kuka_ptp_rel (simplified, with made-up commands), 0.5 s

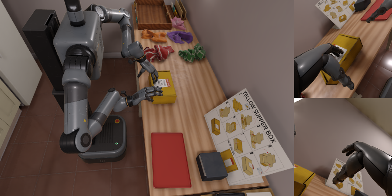R joints -4 69 -59 143 95 72 -66, 424 -166 993, 92 11 -36, 37 -3 93, 90, tips 17 -6 124, 28 100 125, 6 99 125, -17 100 121. L joints 42 60 -78 140 19 -68 74, 397 36 924, -7 -3 -100, -91 42 5, 96, tips 17 13 122, 29 -106 123, 6 -107 124, -18 -107 121. Torso joints 708. Base. Camera 278 -780 1743, 10 62 -78, 99 -9 6

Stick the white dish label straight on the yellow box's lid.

R: PTP_REL {A1 0.04, A2 -0.11, A3 -0.04, A4 -0.12, A5 -0.02, A6 -0.03, A7 -0.01}
R: GRIP(89.7)
L: PTP_REL {A1 1.80, A2 2.71, A3 1.10, A4 1.35, A5 2.82, A6 1.47, A7 -0.65}
